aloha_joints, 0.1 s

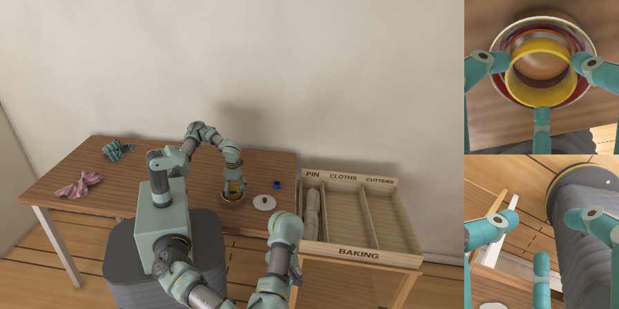R joints 125 60 -96 120 -108 128 38, 365 -290 1041, -1 0 -100, -94 35 1, 49, tips 0 -32 146, 28 16 147, -28 16 146. L joints 109 70 -98 137 -115 113 19, 325 309 914, 0 0 -100, 98 -18 0, 62, tips 0 39 146, 34 -20 146, -35 -19 146. Torso joints 265. Base. Camera 141 -808 1880, 14 82 -55, 98 -18 -2
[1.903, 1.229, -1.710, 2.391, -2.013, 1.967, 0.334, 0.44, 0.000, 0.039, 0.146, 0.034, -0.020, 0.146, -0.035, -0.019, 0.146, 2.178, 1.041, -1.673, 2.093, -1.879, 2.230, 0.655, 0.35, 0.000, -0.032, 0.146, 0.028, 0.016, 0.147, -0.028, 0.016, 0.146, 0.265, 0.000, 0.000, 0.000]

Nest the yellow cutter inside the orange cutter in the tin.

[1.883, 1.229, -1.715, 2.397, -2.026, 1.948, 0.349, 0.33, 0.000, 0.029, 0.144, 0.021, -0.012, 0.143, -0.022, -0.012, 0.143, 2.178, 1.041, -1.673, 2.093, -1.879, 2.230, 0.655, 0.35, 0.000, -0.032, 0.146, 0.028, 0.016, 0.147, -0.028, 0.016, 0.146, 0.265, 0.000, 0.000, 0.000]
